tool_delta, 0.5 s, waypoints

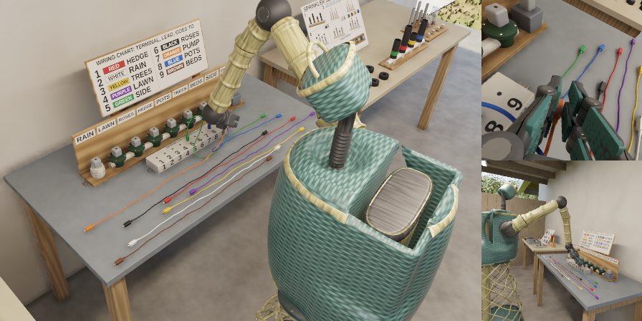R 28 1250 1713, 35 63 69, 89 -1 -45, 12. Base. Camera 1355, 3 65 76, 100 -5 0

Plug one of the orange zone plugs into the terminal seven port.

R535447441522443471488 B500500500
